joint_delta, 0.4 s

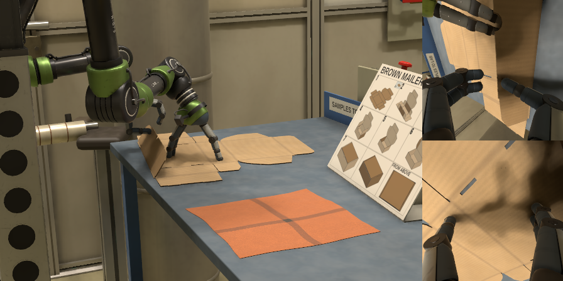R joints -51 2 96 -40 -99 -91, 379 34 16, 0 0 -100, -71 70 0, 126, tips 0 -75 145, 12 74 147, -12 75 146. L joints -2 -37 133 0 -94 -19, 316 181 67, 62 -24 -75, -69 27 -67, 27, tips 0 22 129, 12 -22 130, -12 -23 131. Torso joints 664. Base. Camera -243 -1759 536, 34 91 -25, 93 -36 -4

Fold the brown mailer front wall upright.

R493499488491505509492t500502501i500502500m500494502 L501494504501503500499t500500501i500500500m500500500 B500500500
